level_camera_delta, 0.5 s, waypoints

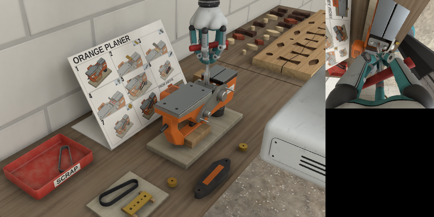R 130 447 963, 3 99 -14, 31 -14 -94, 6, tips 0 -9 146, 10 -3 149, 7 10 147, -6 10 148, -10 -3 148. Base. Camera 698, 0 54 84, 100 0 0

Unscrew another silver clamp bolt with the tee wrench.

R500491501500500500510t500493499i507498499m504505500r497505499l493498499 B500500500
